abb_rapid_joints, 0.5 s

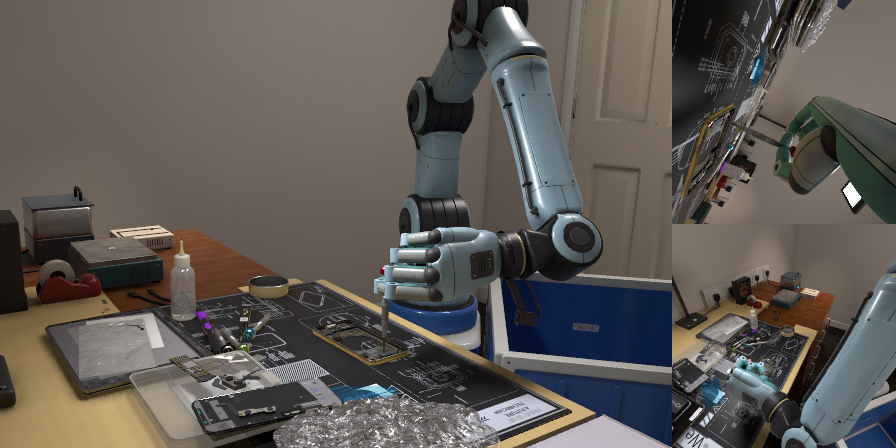R joints -115 0 41 104 94 -87 -117, 296 498 111, 96 -23 -15, 24 97 6, 0, tips 22 45 127, 23 64 129, 8 53 75, -12 51 67, -26 49 61. Camera 180 1314 361, 21 -96 -21, -98 -21 2
MoveAbsJ [-115.1,0.0,41.3,103.9,93.8,-86.7,-117.1], vmax, fine, tool0;
g_MoveTo 0.0;
Set_thumb [22.1,45.2,127.1];
Set_index [23.2,64.0,129.4];
Set_middle [7.8,53.2,74.7];
Set_ring [-11.7,51.4,66.6];
Set_little [-25.9,49.4,60.6];

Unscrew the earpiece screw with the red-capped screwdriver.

MoveAbsJ [-115.2,-0.6,41.7,104.9,92.1,-85.8,-116.7], vmax, fine, tool0;
Set_thumb [24.8,58.3,120.3];
Set_index [25.2,49.2,119.5];
Set_middle [7.8,52.7,75.1];
Set_ring [-11.8,51.7,66.2];
Set_little [-25.0,48.5,61.0];
